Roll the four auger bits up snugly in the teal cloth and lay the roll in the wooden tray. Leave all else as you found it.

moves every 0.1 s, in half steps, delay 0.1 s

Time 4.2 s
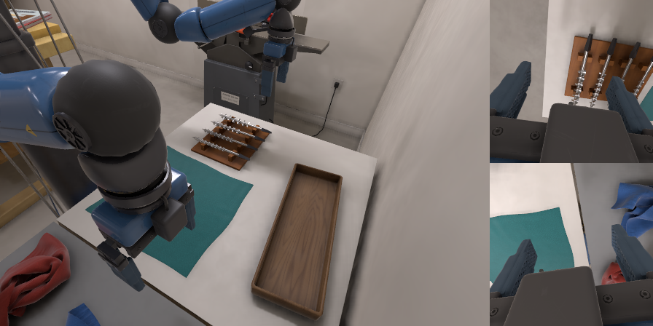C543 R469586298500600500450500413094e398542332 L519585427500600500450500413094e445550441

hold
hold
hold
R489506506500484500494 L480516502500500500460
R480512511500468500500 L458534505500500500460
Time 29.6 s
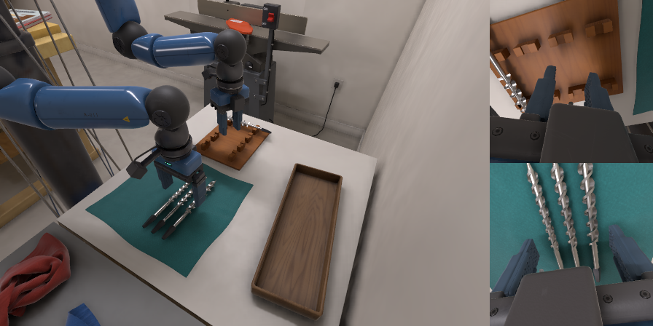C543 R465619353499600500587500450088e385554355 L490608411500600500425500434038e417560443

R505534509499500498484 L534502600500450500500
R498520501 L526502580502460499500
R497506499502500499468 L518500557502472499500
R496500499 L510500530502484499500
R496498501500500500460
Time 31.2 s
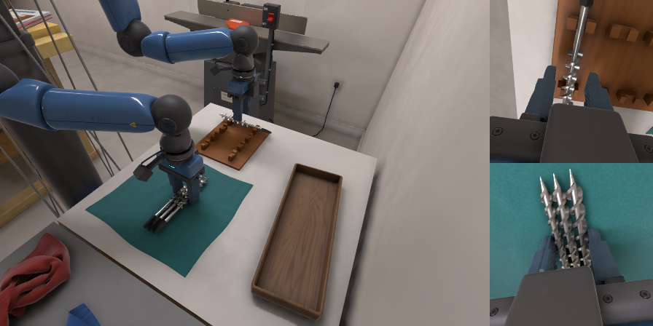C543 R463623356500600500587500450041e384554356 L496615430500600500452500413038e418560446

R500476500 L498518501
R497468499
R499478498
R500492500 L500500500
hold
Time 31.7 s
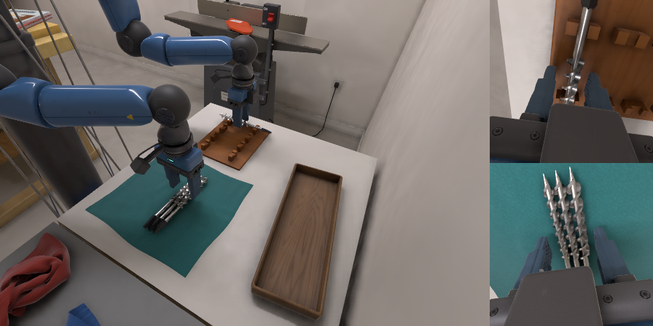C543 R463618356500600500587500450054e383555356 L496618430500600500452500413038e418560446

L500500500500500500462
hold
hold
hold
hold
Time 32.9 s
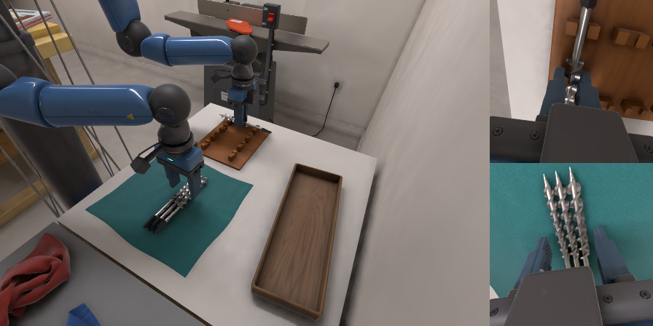C543 R463616355500600500587500450054e383555356 L496616430500600500450500413018e418560446

R495474451 L486454471500528500500
R491490421 L470466440500544500500
R492496404 L458482415500552500500
R494498401 L451494398500556500500
R492500402 L449500393500558500500
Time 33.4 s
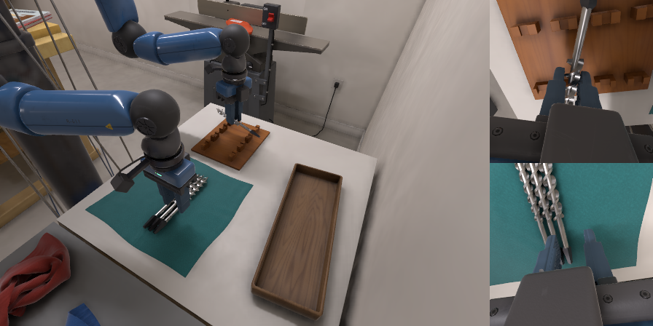C543 R462613334500600501587500450024e383554349 L488609412501600500420501440018e415561444

R492500402 L447502393498556501500
R492500404 L447502393498556501500
R492498410 L449502393499556503500
R493500427 L449502393499556503500
R496500447 L449502393500558500500
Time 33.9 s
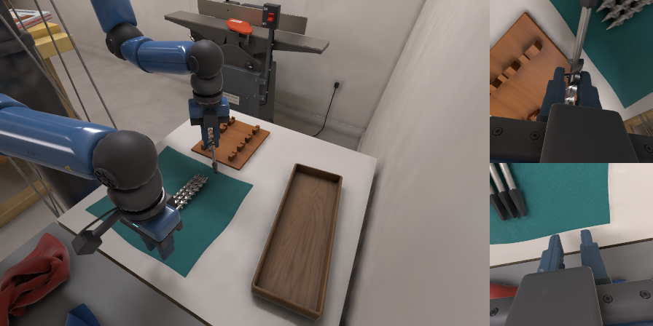C543 R460613309500600501587500450024e386552340 L473609383500600500400500491018e415560436

R496500474 L448500391500558500500
L449502394498556501500
R501498502 L454508408498554501500
R501498502 L463518424498548501500
L480532456498534501500
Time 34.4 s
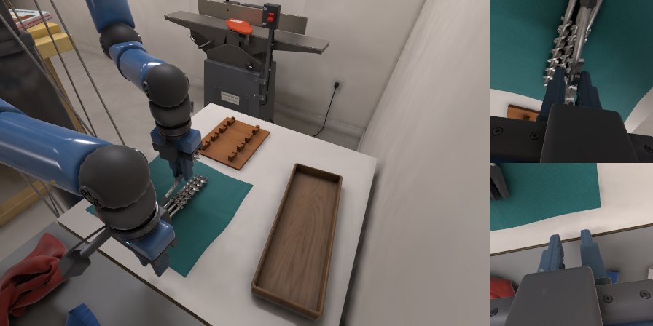C543 R459613306500600500587500450024e386551339 L460612356500600500409500542018e417556423

L495538485498520501500
L500532500
L501522502
L501510502
hold
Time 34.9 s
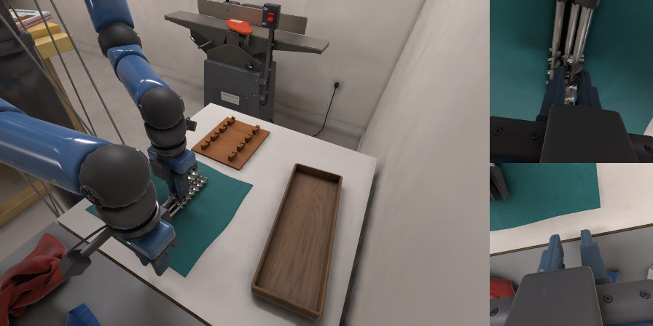C543 R459613306500600500587500450024e386551339 L459620354500600500413500550018e417556422

hold
hold
L500500500500500500510
L500500500500500500508
hold
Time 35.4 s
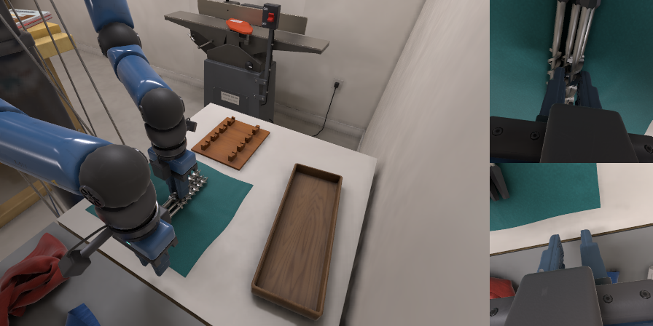C543 R459613306500600500587500450024e386551339 L460620354500600500413500550018e417556422

hold
L500496500
R505502503 L501482502
R513504506 L509468503
R518504509 L539472511
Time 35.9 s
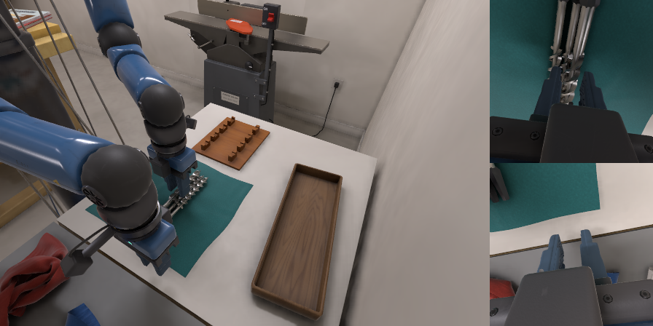C543 R460613307500600500587500450024e387551339 L460616355500600500413500550026e418556423

R519506513 L571486517500500500497
R523510514 L596500524
R525510513 L607506527
R523508512 L607508527
R518506511 L601508526
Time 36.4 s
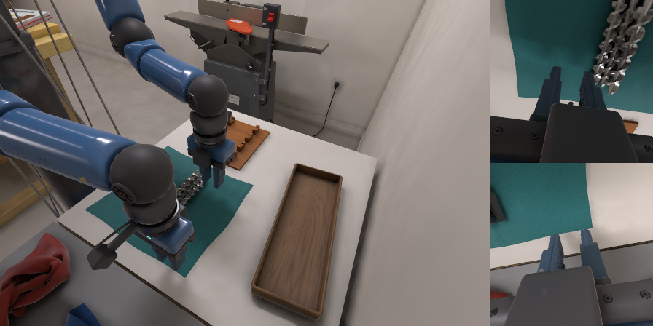C543 R466616310500600500587500450024e392548339 L486615361499600499413500550023e431551419

R516504510 L581506522
R509502508 L557502515
R503500503 L530500507
hold
hold
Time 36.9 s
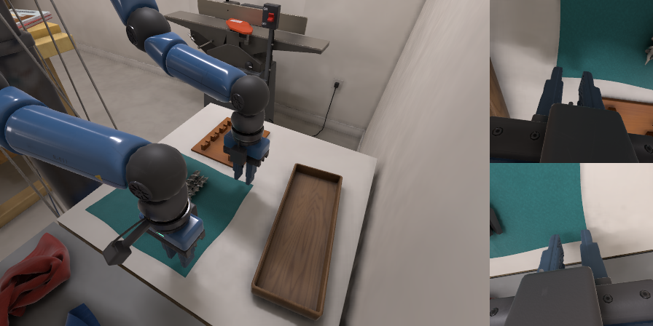C543 R469617312500600500587500450024e394547339 L499616364500600500413500550023e440546416

R500498500
hold
hold
R502514499 L500514500
R501526497 L500526500
R501528497 L498528501
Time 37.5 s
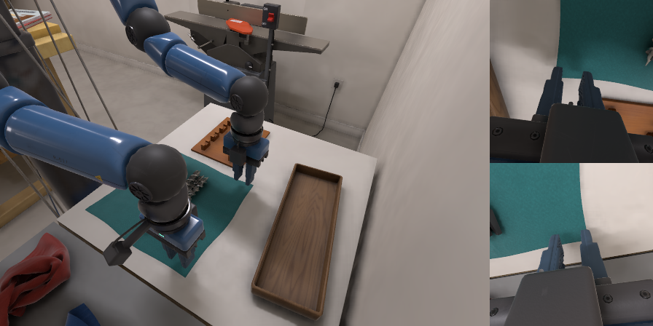C543 R469619311500600500587500450024e395546338 L499619364500600500413500550023e440546416

R499526498 L500526500
R499520498 L500520500
R500514500500500500494 L500514500500500500495
R499506503 L498506501
R497506503500500500490 L495504504500500500490
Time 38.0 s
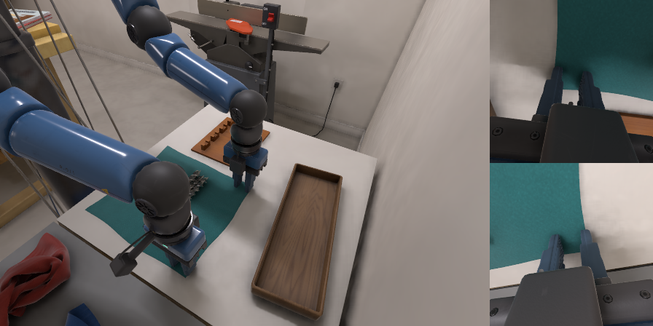C543 R469624311500600500586500450024e397545338 L499624364500600500413500550023e441545415

R495506504500500500490 L495504504
R493506504500500500490 L495504504500500500493
R492506502500500500493 L493504504501500502493
R491506505501500502493 L493504504503500501495
R489506506501500502493 L491504505
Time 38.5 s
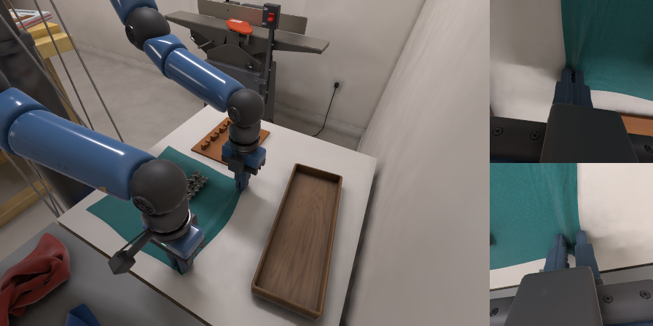C543 R468624311501600500587499450013e395546339 L498624365500600499413500550002e439546416

R491506505 L491504505
R492506502500500500495
L497504503
hold
hold
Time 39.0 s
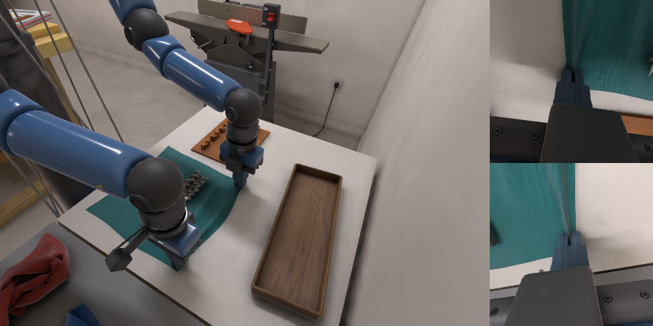C543 R467624312501600499587499450002e394547339 L497624366500600500413500550002e438547417

hold
R489492506500500500500 L492492507499500498500
R478478511499500496500 L481476512496500495500
R469460516496500493500 L472458517496500493500
R459448522495500491500 L464448524495500491500
R452448526495500491500 L454448527495500491500
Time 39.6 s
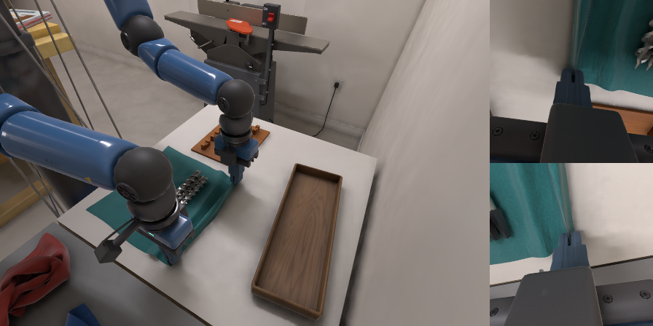C543 R462618315505600498586495450002e382554344 L493617368504600497413505550002e429554425

R448456527495500491500 L449456531495500491500
R445468530494500494500 L445468532498500492500
R443482533494500494500 L444482535498500492500
R440498534496500493500 L442500535495500491500
R440512534495500491500 L440514534495500491500
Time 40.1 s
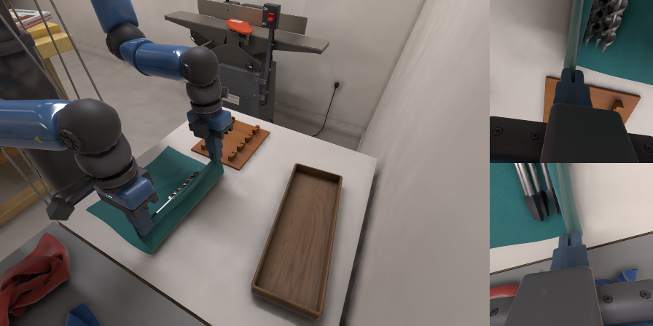C543 R447609323513599493586485450002e362561352 L478609377513599493414515549002e412561439

R448526529494500489500 L449526531494500489500
R461536521492500488500 L461534523494500487500
R478534511493500492500 L479534513495500491500
R492528502496500495500 L495530504496500495500
R503528497499500496500 L506528498
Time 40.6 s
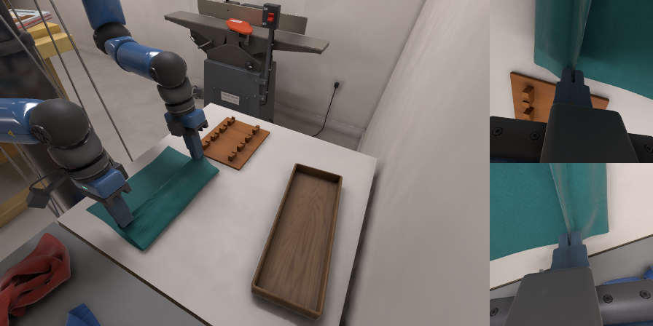C543 R437616329521597487584475452002e347562356 L467616383522597487416525548002e401562450

R509524495499500498514 L509524495499500498514
R505512496 L506512498
R498502501 L499502503
R493496504 L493494504
R489490506 L489488506501500502500
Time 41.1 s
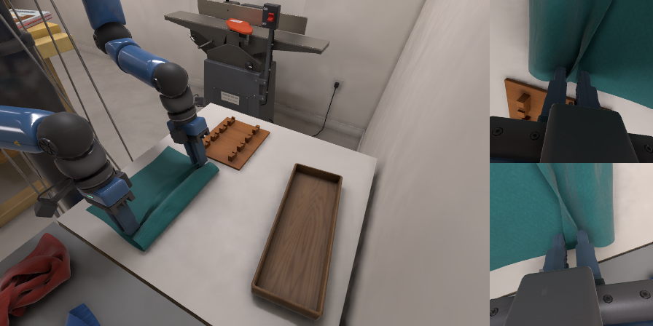C543 R437620329523597487584474452016e346562356 L468620383522597487416526548016e401562450

R489476506504500507500 L489476506504500507500
R486462509509500514500 L485464507508500512500
R465470522510500518500 L464470520510500518500
R440486536511500520508 L438488535511500520508
R421502548510500518500 L420502545510500518500
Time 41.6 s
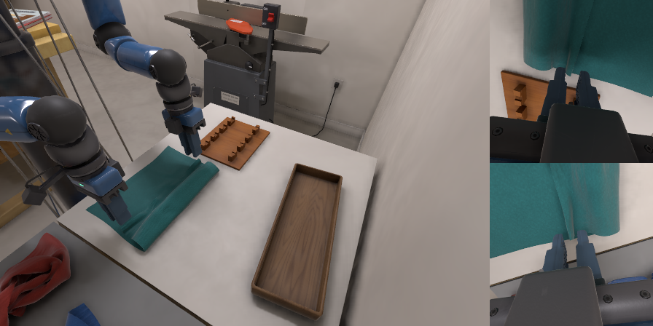C543 R431614333512599493586486450016e345562357 L461614387512599493414514549016e399562451

R416512552509500516500 L415512548509500516500
R430514543508500512500 L427514540508500512500
R453510530505500509500 L450512527505500509500
R477506514 L477506514
R494504502 L495502504501500504500
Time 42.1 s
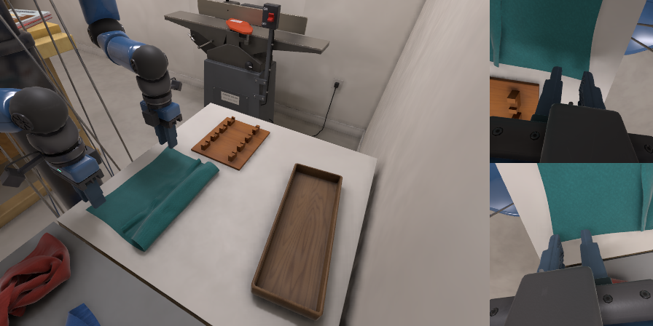C543 R413616344501600499587499450024e334561359 L443616397501600499413501550024e393561460

hold
R500500500
R500502500 L500502500
R500512500 L500514500
R502524499 L503524501
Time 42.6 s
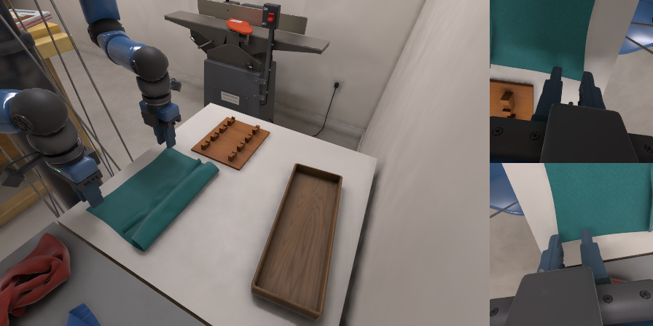C543 R413617344500600499587499450024e334561359 L443617397500600500413500550024e393561459

R504528499 L503528501
R504526499 L503526501
R502520499 L500520500
R500514500500500500494 L500514500500500500494
R502508499 L500508500
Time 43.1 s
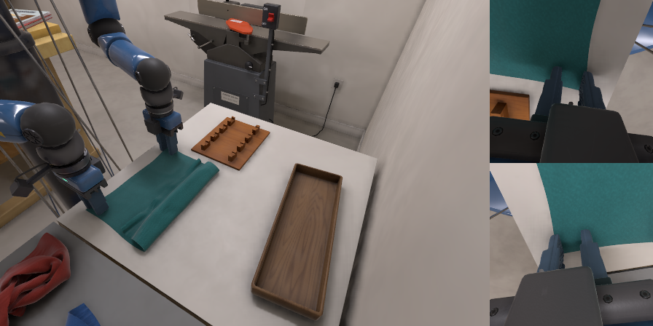C543 R413624344500600499587500450024e335561359 L443624397500600500413500550024e393561459

R503506497500500500490 L502504499500500500490
R505506496500500500490 L505504496500500500490
R505506496500500500492 L507504496500500500490
R507506496 L507504496500500500493
R507506496500500500493 L508504498500500500493
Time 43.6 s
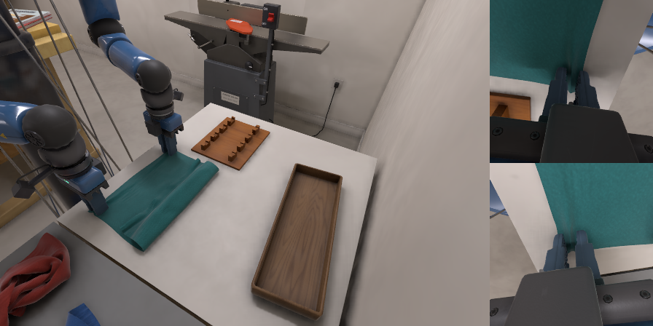C543 R414624343500600500587500450015e336561358 L444624396500600500413500550014e394561458

R507506496 L508504498500500500493
R506506494500500500495 L507504496
L505504496500500500495
hold
hold
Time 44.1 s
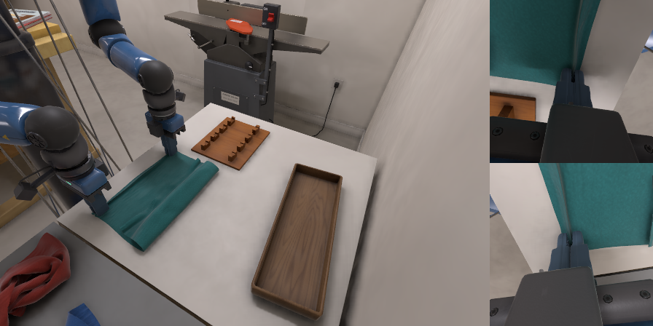C543 R415624342500600500587500450003e337562358 L445624396500600500413500550002e394562457

hold
hold
hold
R508490493 L510488497
R515472489499500498500 L518472492499500498500
R526454483 L529456486
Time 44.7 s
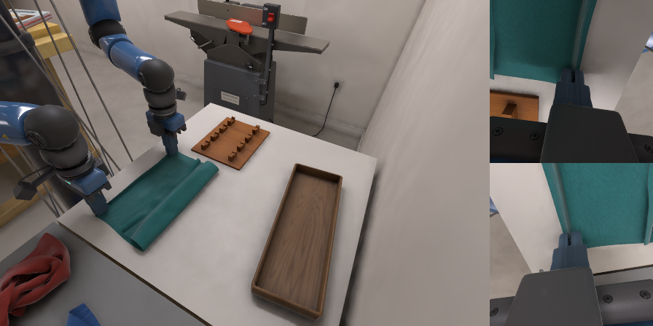C543 R417621341501600499587499450002e338562358 L447621395501600499413501550002e395562456

R535444478499500498500 L538446481499500498500
R545446471497500499500 L546446475499500496500
R551452469497500499500 L553452470
R557462467 L559460468499500498500
R562470463499500498500 L562468465499500498500
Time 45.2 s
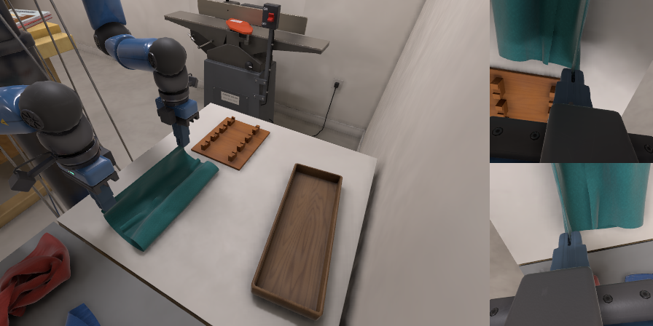C543 R430607334503600499587497450002e352562355 L460607387503600498413503550002e405562446

R565476460497500497500 L566476464
R565484460 L566484464499500496500
R565496460 L566496462
R565508460499500496500 L566508462
R562522463 L564522465499500496500
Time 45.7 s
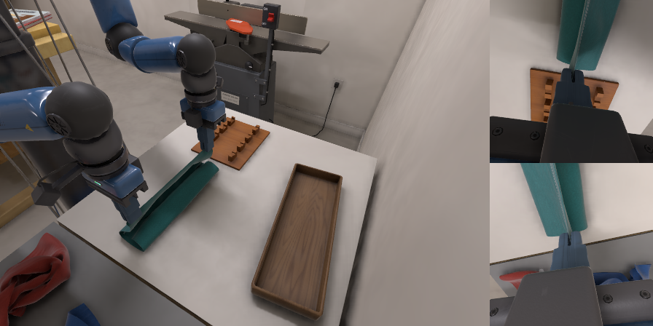C543 R448605323505600498587495450002e371559349 L479605377504600497413505550002e419558433

R558534465497500497500 L560534466
R548544472496500495500 L550544473498500494500
R535552478496500495500 L536552482
R517548488 L518548492499500496500
R501538497 L502538499
